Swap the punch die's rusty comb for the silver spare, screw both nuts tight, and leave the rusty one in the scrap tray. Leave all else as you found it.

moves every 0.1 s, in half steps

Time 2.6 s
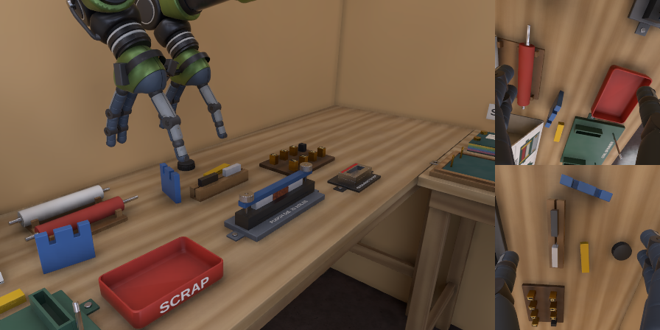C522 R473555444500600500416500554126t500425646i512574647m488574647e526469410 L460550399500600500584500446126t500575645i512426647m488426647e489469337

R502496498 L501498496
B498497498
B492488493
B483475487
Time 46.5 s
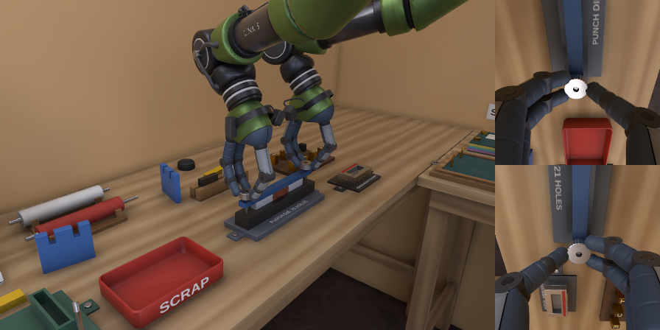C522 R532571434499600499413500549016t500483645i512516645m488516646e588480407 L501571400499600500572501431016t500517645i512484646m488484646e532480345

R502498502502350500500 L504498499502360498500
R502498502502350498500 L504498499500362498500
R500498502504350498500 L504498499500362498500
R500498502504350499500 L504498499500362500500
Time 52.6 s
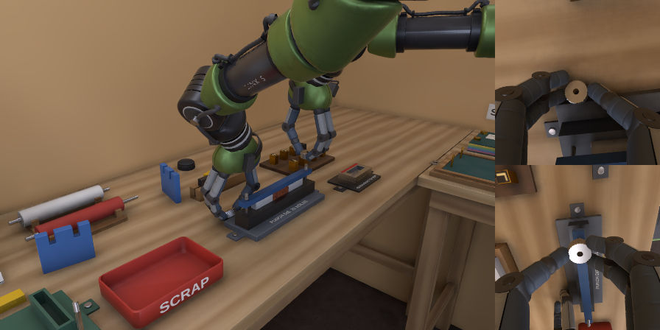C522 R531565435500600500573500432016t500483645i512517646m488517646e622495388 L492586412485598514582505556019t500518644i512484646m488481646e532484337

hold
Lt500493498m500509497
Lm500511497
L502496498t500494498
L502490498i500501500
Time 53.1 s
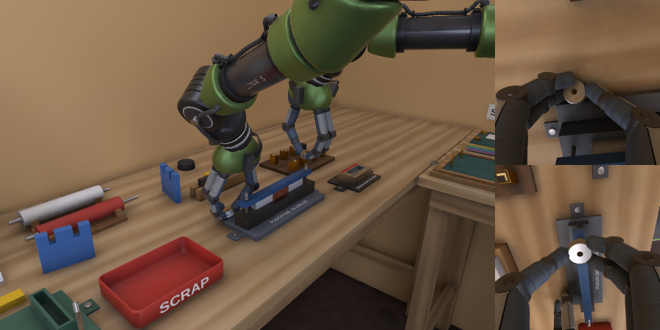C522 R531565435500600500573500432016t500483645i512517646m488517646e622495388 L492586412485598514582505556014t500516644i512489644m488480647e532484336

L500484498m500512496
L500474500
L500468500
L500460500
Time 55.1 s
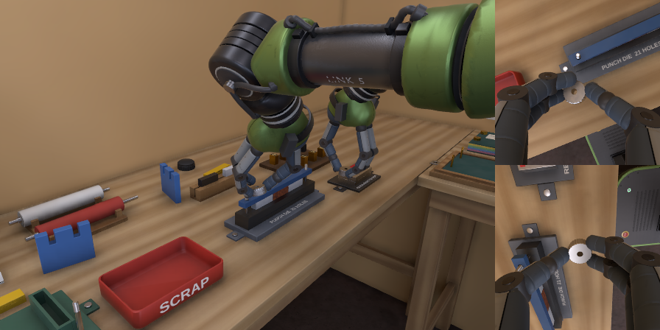C522 R550572425500600500573500432016t500483645i512517646m488517646e640496381 L507564388477589540594510531014t500516644i512490644m488480647e560496301

R515556492 L547544429523532525500
R506556497 L534572449522530527500
R502550498 L518588469520528528500
R502540498 L508586487515520520500
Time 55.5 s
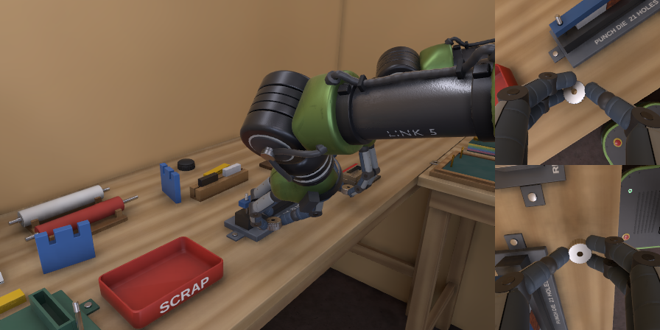C522 R551581424500600500573500432016t500483645i512517646m488517646e639496381 L512575380472579555596522517014t500516644i512490644m488480647e569495293

R502532500 L503572496t500495499m500513495
R502524500 L502550498503504506500
R502520500 L502534498
R502516498 L502522498
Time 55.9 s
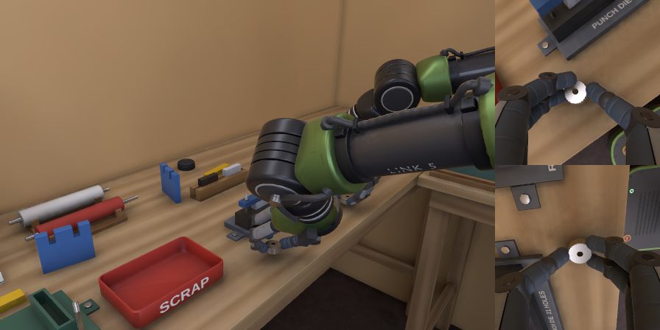C522 R551586424500600500573500432016t500483645i512517646m488517646e637496382 L512584380471576558596525514014t500517645i512490644m488482646e567495295

R502514498 L502516500t500492497i500501500m500511496
L502512500
hold
hold
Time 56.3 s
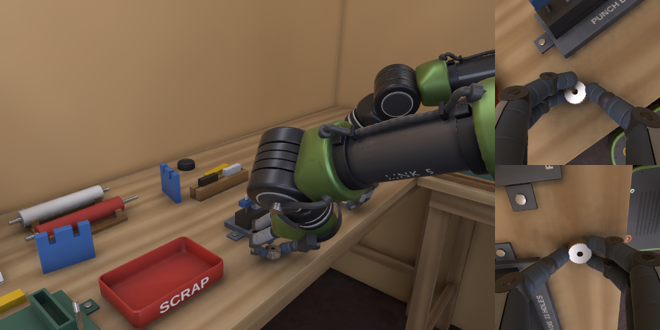C522 R551587424500600500573500432016t500483645i512517646m488517646e637496382 L512586380471576558596525514014t500517644i512491644m488481646e566496296

hold
R502500500t500506498i500496499m500495498 Lt500497499m500506498
Rt500499500i500499500m500499500 Lt500501500m500501500
Rt500498500i500501500m500501500 Lt500502500i500498500m500499500
Rt500498500i500503500m500503500 L502498498t500503500i500497500m500498500
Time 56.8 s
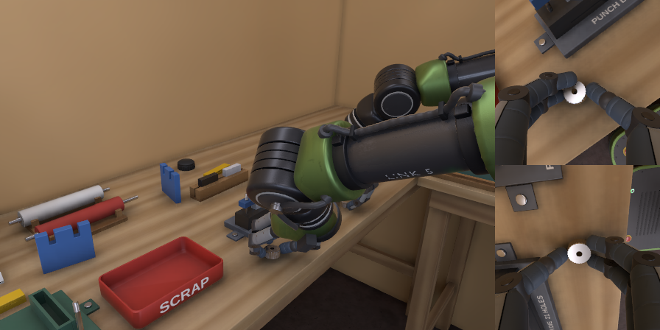C522 R551587424500600500573500432020t500481645i512518646m488517646e636496382 L512586380471576558596525514016t500517644i512490644m488479647e566496296

Rt500497500i500504500m500504500 L502482500t500504500i500495500m500497499
Ri500504500m500504500 L502466500498504502500t500510501i500488502m500492500
Rt500497500i500502500 L502450500488524514500t500509501i500487502m500494500
Ri500499500m500503500 L502442500473548528500i500489502m500497501
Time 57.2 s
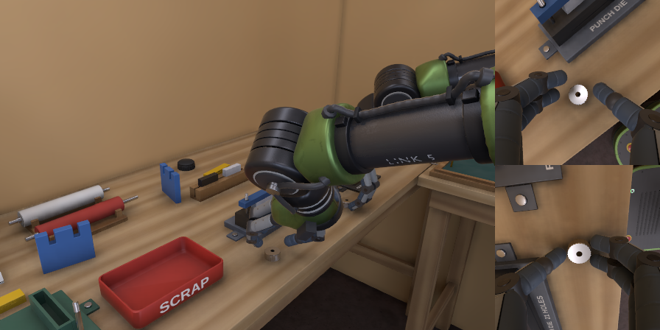C522 R551587424500600500573500432026t500479645i512522646m488521646e637496382 L512581380472577557595529506034t500527645i512479645m488473646e568495294

Rt500498500i500499500 L500440500461574543500i500493501
Rt500499500 L496442501452592551500i500496501
L490444501448602553500
R500496500 L484446502448606553500
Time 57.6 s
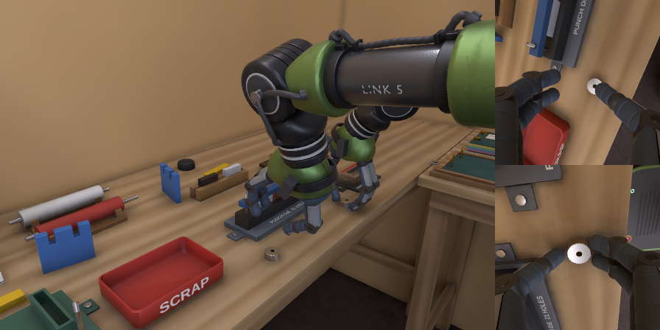C522 R551587424500600500573500432027t500478645i512521646m488522646e636496382 L511571380477584549571549449038t500528645i512474646m488473647e565496296

R500482500t500501500 L476452499450610549500i500499500
R502462498t500499500 L467456498451614545500
R502436498i500501500 L459464495451616541500
R498416496498500498500t500498501 L455474494454618538500
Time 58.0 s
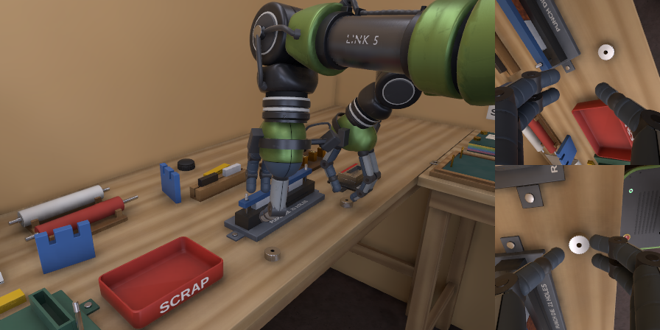C522 R551580424500600500573500432028t500477645i512521646m488523646e639496381 L505564380483591537507539408038t500528645i512473646m488473647e560496302

R481400494498500496500i500502501 L451484494456618534500
R459398491495498495500 L449492494460620531500
R425420483495498495500 L445496495461622527500
R396450479495498495500 L445500493463624523500
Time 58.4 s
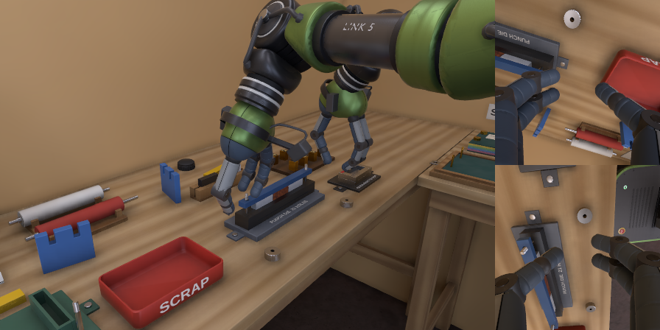C522 R543565423503600498574496432030t500476646i512523647m488523646e636496382 L496563379489596525438513422038t500528645i512473646m488473647e558496305

R378478473495498495500 L445498493464626519500
R374494474 L447500493468626514500
R388516474 L447500493471628510500
R408534478498500500500 L448500491473628508500
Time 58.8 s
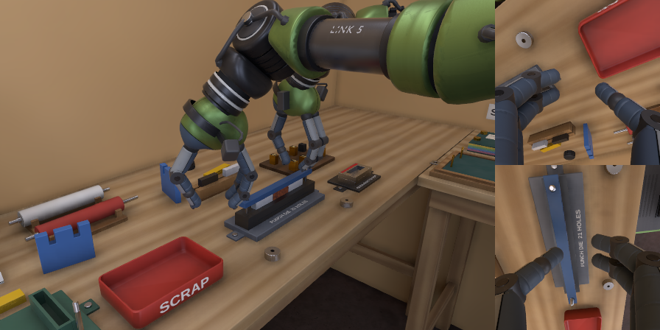C522 R522565419505600496574493433030t500476646i512523647m488523646e617494388 L487563378496599511401498485038t500528645i512473646m488473647e557496305

R442544485 L450498490476622503500
R469544492 L453496492480614501500
R490540497 L461496497486588500500
R498534498 L478496499492552501500
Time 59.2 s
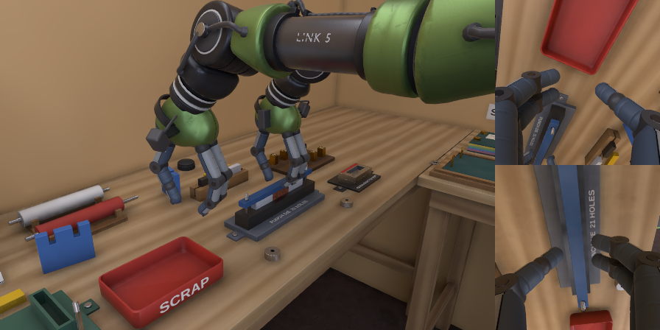C522 R516573417505600495574493433030t500476646i512523647m488523646e607492389 L479563377500600501411500546038t500528645i512473646m488473647e555496306

R502526500
L500498498
hold
hold
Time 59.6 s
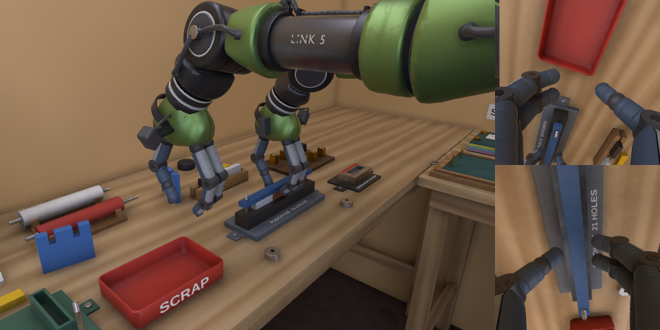C522 R516575417505600495574493433030t500476646i512523647m488523646e606492389 L479563377500600500414500550038t500528645i512473646m488473647e555496307

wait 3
L504500499
R502500502
hold
hold
R502498500
hold
Rt500501500i500499500
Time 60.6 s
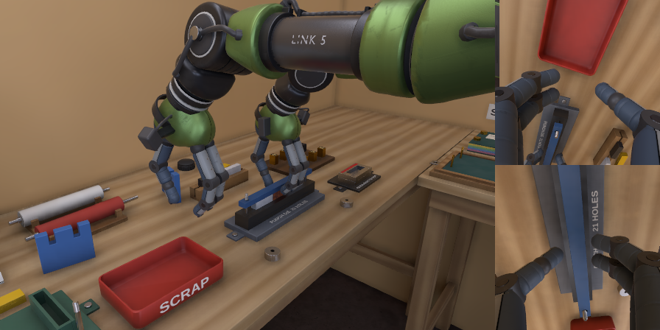C522 R516575417505600495574493433030t500476646i512523647m488523646e606492390 L479563377500600500414500550038t500528645i512473646m488473647e555496307

Rt500505500i500494500m500496501
Rt500505500
Rt500505500i500494500m500496500
Rt500505500i500494500m500494500
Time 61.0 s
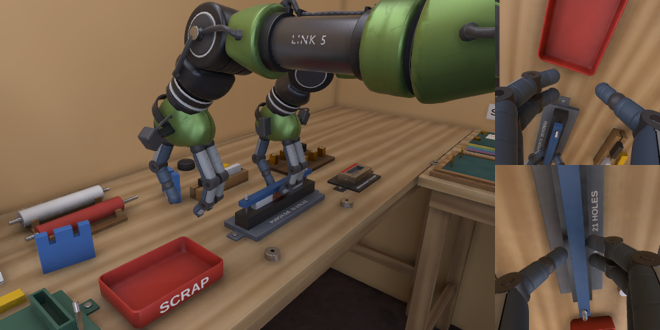C522 R516575417505600495574493433020t500481646i512517647m488519647e606492390 L479563377500600500414500550038t500528645i512473646m488473647e555496307

Rt500505500i500494500m500494500
Rt500505500i500494500m500495500
Rt500503500i500499500m500494500
Rt500507497i500493497m500494498
R502494500t500518491i500485493m500486494
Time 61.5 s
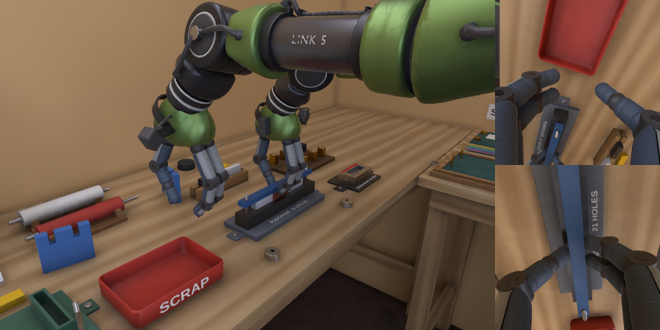C522 R516575417505600495574493433012t500485646i512514647m488514647e606492390 L479563377500600500414500550038t500528645i512473646m488473647e555496307

R502488500t500528484i500477489m500478489
R500478500t500530483i500475488m500477488
R500470498t500529483m500476488
R502466498
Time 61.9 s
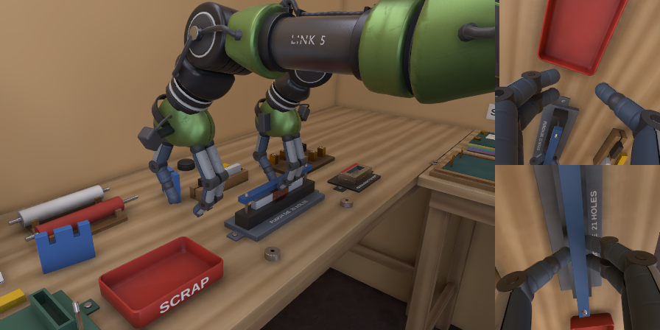C522 R516573418505600495574493433009t500487644i512513647m488513647e607492389 L479563377500600500414500550038t500528645i512473646m488473647e555496307

R502464498
R502466500
R502472500
R502478500
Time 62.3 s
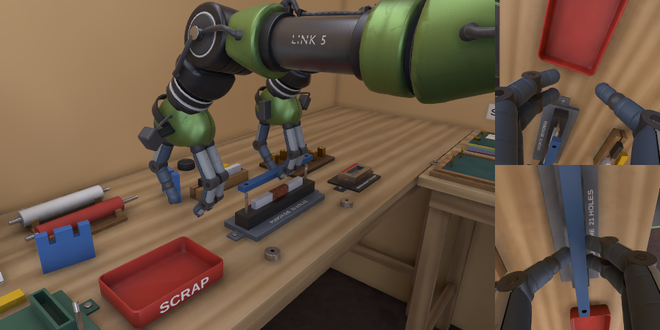C522 R516567417505600495574493433009t500487644i512513647m488513647e609492389 L479563377500600500414500550038t500528645i512473646m488473647e555496307

hold
hold
hold
R504496501 Lm500502499
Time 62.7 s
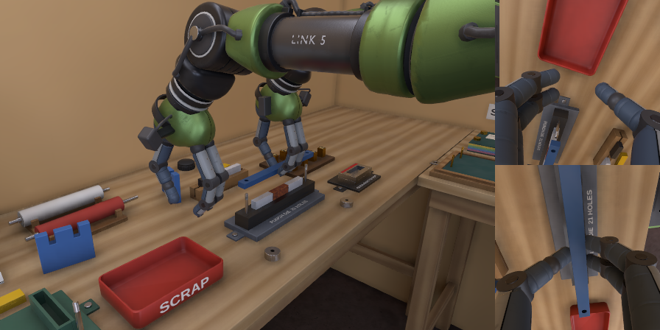C522 R516566417505600495574493433009t500487644i512513647m488513647e609492389 L479563377500600500414500550038t500528645i512473646m488473647e555496307

R516486516 Lt500496500i500505500m500506499
R533476536 L504498501m500505500
R556476559 L513498510500502500500t500496500m500504500
R574486577 L525500523500504498500t500499500i500501500m500501500
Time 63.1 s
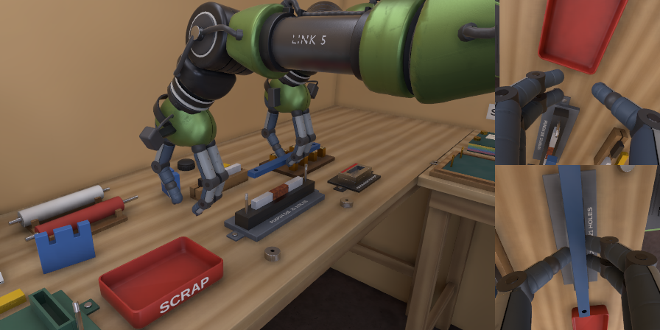C522 R522563424505600495574493433009t500487644i512513647m488513647e613493389 L480563378500600500414500551029t500524645i512478646m488478646e555496307

R584494590500506500500 L540500541498508498500t500496499i500503499m500503499
R587498596500514500500 L552502556498508498500t500499500i500501500m500501500
R587498598502520498500 L564502570498510498500t500495499i500504499m500504499
R589498595502524498500 L573502579498512496500t500499501i500501501m500500501
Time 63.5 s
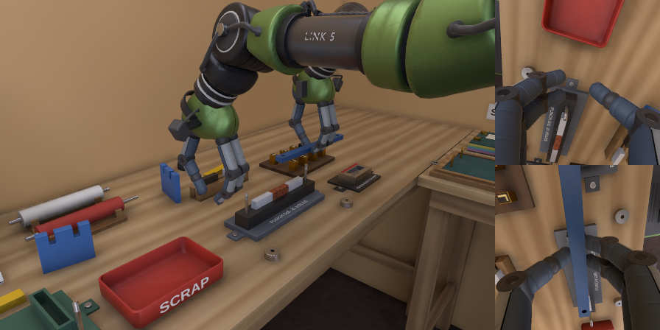C522 R536563440505600495568493427009t500487644i512513647m488513647e621495390 L489564387501600498417502555024t500521645i512480646m488481646e554495309

R589498595502524498500 L577502583498514496500t500498500i500502500m500502500
R589498593500526500500 L579502585498514496500t500501501i500499501m500499501
R584496590500524500500 L579504585498514496500m500499500
R579498583502522500500 L577502583499514496500i500499500
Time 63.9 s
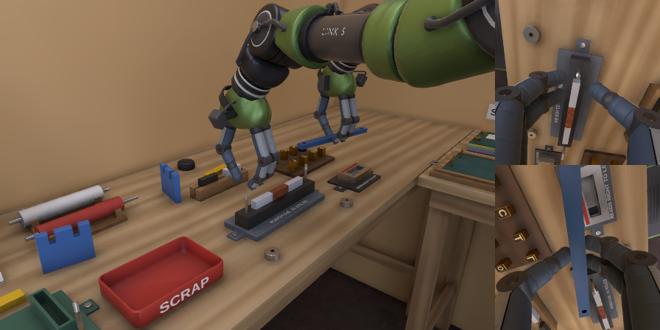C522 R551563456504600494557492418009t500487644i512513647m488513647e625495390 L502565402503600496422504562024t500521646i512480647m488480647e553495316

R566496570502518500500 L568502572499512496500
R551496554502514500500 L556500561499510496500
R530496532 L544502547499508496500
R514496512502504498500 L533500534
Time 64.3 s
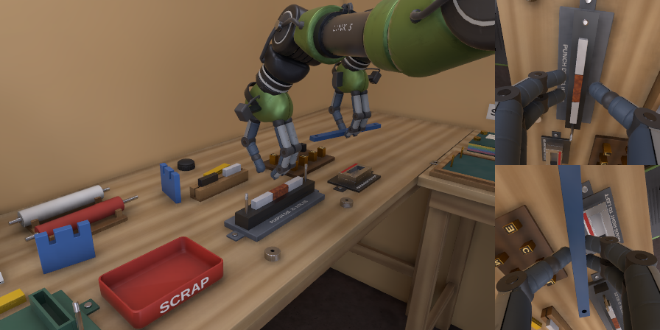C522 R560563466503600494550493414009t500487644i512513647m488513647e626495391 L512565413504600495425506566025t500521646i512479646m488480646e552493323

L521500520
hold
hold
hold
R500498498
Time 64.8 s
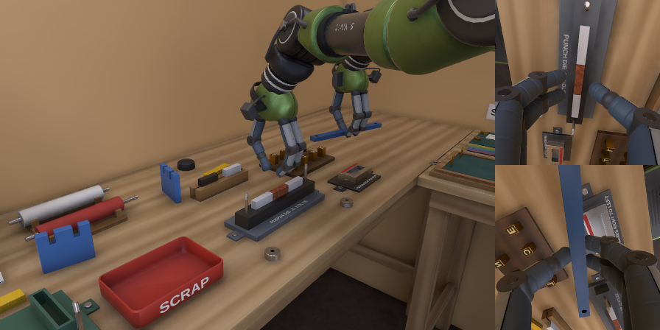C522 R560563466504600494550493414009t500487644i512513647m488513647e626495392 L513565415505600496426507567025t500521646i512479646m488480646e552493325

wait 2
L499498496
hold
L499498496
hold
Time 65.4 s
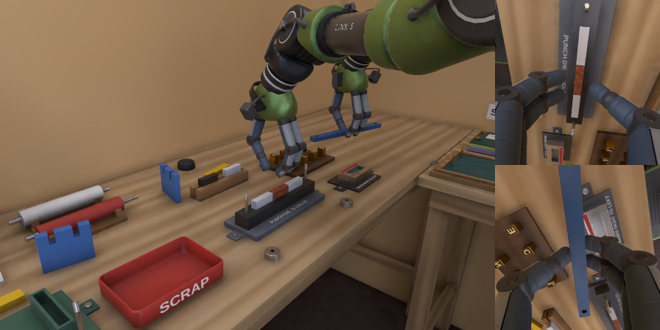C522 R559563466504600494550493414009t500487644i512513647m488513647e626495392 L513565414505600496426507567025t500521646i512479646m488480646e552493325

hold
R502496498 L500498498
hold
Re500512500 Le498512502
Re500522500 L502496498e500522500
R500496498e500532500 Le500534498
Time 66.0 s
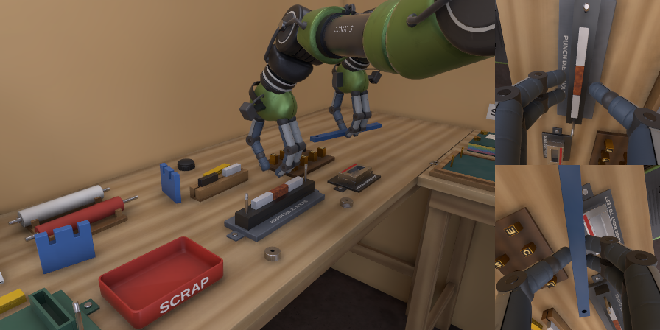C522 R560563466504600494550493414009t500487644i512513647m488513647e626497392 L513565414505600496426507567025t500521646i512479646m488480646e552494325

Re500538500 Le500538498
R500494498e500542500 Le500542498
Re500546500 Le500546500
Re498548502 Le500548500
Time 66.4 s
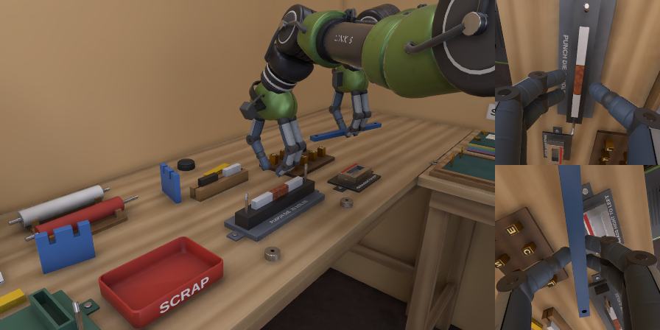C522 R560563466504600494550493414009t500487644i512513647m488513647e626504391 L513565414505600496426507567025t500521646i512479646m488480646e552501324

Re498550502 Le498550502
Re497550504 L500498498e499550504
Re497550504 Le499550504
Re495550507 Le497550506
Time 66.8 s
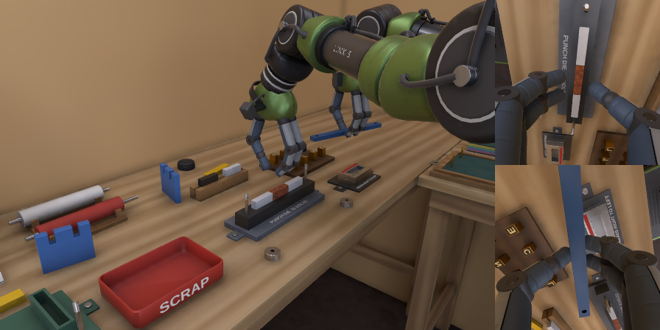C522 R560563466504600494550493414009t500487644i512513647m488513647e626512391 L513565414505600496426506567025t500521646i512479646m488480646e552510323

Re495550507 Le497550506
Re493550507 Le497548508
R502498498e493544507 L502500498e497542508
Re493536507 Le497536508
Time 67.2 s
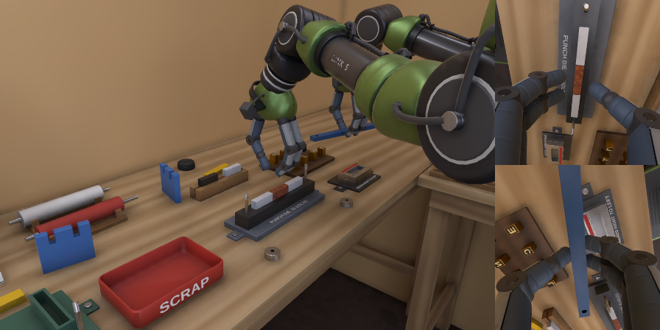C522 R560563466504600494550493414009t500487644i512513647m488513647e625521392 L513565414505600496426506567025t500521646i512479646m488480646e552518324

Re495528507 Le497526506
R500498498
Re497512504 Le497512504
L500500498
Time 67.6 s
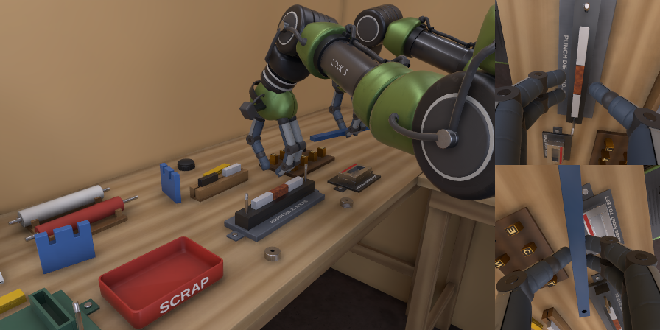C522 R560563466504600494550493414009t500487644i512513647m488513647e625524393 L513565414505600496426507567025t500521646i512479646m488480646e552522324

hold
hold
hold
L509518505500502500500
L516536512
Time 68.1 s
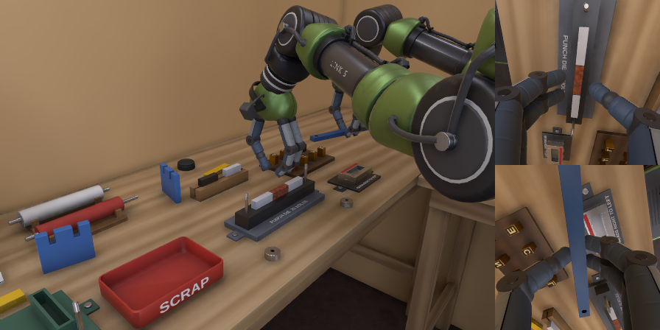C522 R559563466504600494550493414009t500487644i512513647m488513647e625525393 L513566415505600496426507567025t500521646i512479646m488480646e552523325

L518552514
L513552510
L507548505500500498500
L504538501
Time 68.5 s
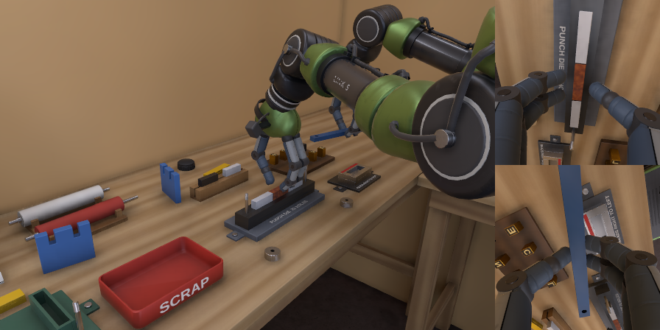C522 R559563466504600494550493414009t500487644i512513647m488513647e625525393 L516575417505600495426507567025t500521646i512479646m488480646e552522326

L502524498
hold
hold
hold
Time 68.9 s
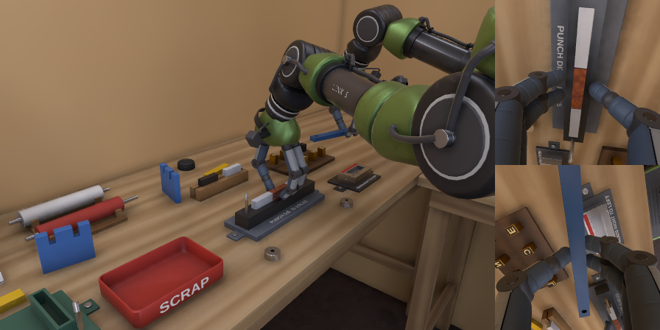C522 R559563466504600494550493414009t500487644i512513647m488513647e625525393 L516578417506600495426508567025t500521646i512479646m488480646e552522326

Lt500495500i500504500m500504500
Li500505500m500505500
L500498498500500502500t500494500
Lt500494500i500505500m500505500
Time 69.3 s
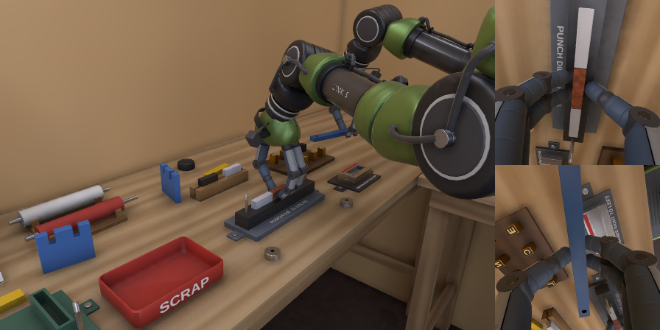C522 R559563466504600494550493414009t500487644i512513647m488513647e625525393 L516578417505600495426507567015t500516646i512484646m488484646e552522325

Lt500494500i500505500m500505500
Lt500501500i500505500m500505500
Li500505500m500505500
L502498498t500493498i500503499m500503499
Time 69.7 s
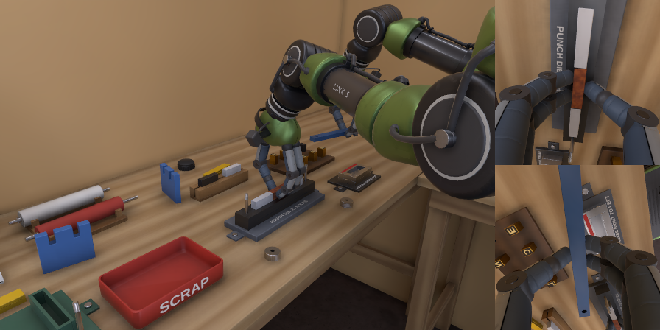C522 R559563466504600494550493414009t500487644i512513647m488513647e625525393 L516578417505600495426507567010t500516646i512488647m488489647e552522325

L502488498t500483494i500507497m500507497
L500478498t500477489i500512494m500512494
L500468498t500478489i500515493m500515493
L500462498i500517492m500517492
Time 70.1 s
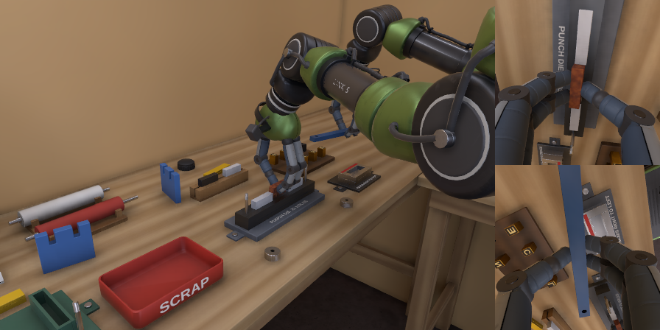C522 R559563466504600494550493414009t500487644i512513647m488513647e625525393 L516574417505600495426507567006t500511645i512487647m488487647e552522325

L499448496
L495434491500498500500
L476430469501492504500
L454438441503484508500
